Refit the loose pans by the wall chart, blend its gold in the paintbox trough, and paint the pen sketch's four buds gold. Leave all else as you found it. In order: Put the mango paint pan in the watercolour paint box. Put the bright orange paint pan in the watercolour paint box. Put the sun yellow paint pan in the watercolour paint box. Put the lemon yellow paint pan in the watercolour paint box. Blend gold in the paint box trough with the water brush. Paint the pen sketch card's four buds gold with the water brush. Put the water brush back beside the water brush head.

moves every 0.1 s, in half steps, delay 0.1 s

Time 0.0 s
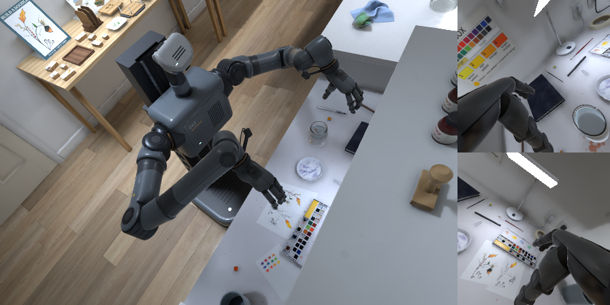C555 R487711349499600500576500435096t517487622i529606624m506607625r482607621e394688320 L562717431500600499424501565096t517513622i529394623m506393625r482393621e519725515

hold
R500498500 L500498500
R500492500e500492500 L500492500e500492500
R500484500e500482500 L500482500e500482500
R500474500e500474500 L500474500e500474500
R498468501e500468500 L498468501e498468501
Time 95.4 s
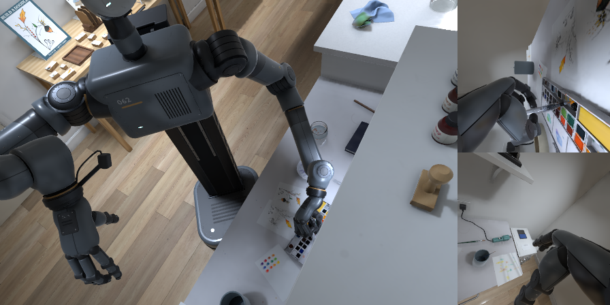C555 R411634289500600500517500401096t517487622i529606623m506607625r482607621e321610326 L520750318526566429588514545001t517467608i525443609m506456569r487459562e509681436

L491498494
L495498492
hold
hold
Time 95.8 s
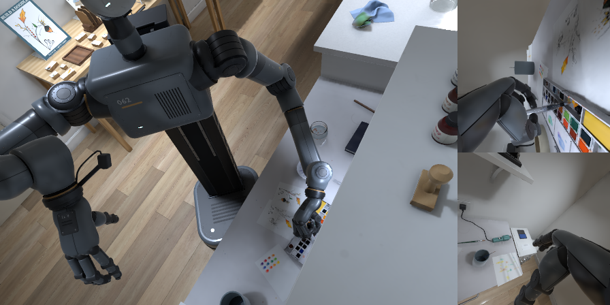C555 R411634289500600500517500401096t517487622i529606623m506607625r482607621e321610326 L519750317526566429588514545001t517467608i525443609m506456569r487459562e509681435

hold
L500486500
L502474503
L511474514
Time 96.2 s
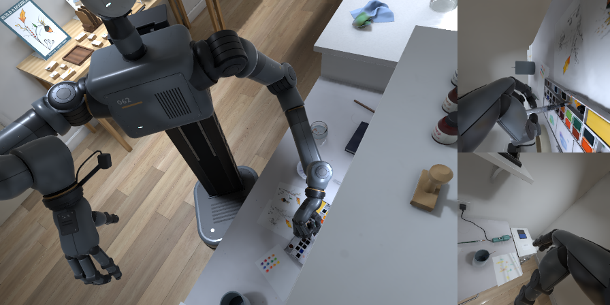C555 R411634289500600500517500401096t517487622i529606623m506607625r482607621e321610326 L519748317526566429588514546001t517467608i525443609m506456569r487459562e509680436

L522480526
L534490542
L542498551
L543504553
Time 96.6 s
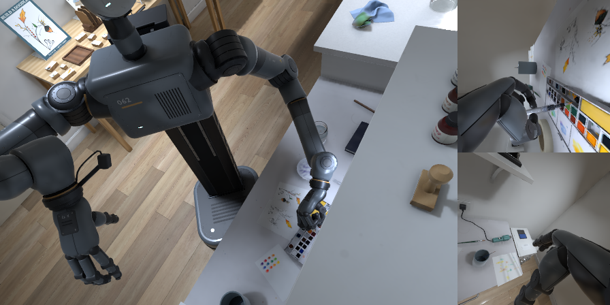C555 R411634289500600500517500401096t517487622i529606623m506607625r482607621e321610326 L526745326526566429588514545001t517467608i525443609m506456569r487459562e511676442

L540506551
L526512533
L512516516
L506514506
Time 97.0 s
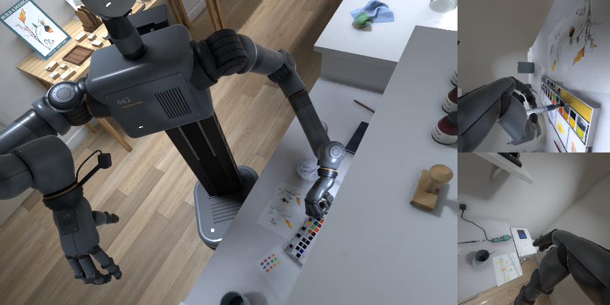C555 R411634289500600500517500401096t517487622i529606623m506607625r482607621e321610326 L532747333526566429588514545001t517467608i525443609m506456569r487459562e509675445

L502508499
L494502490
L486500483
L484500479
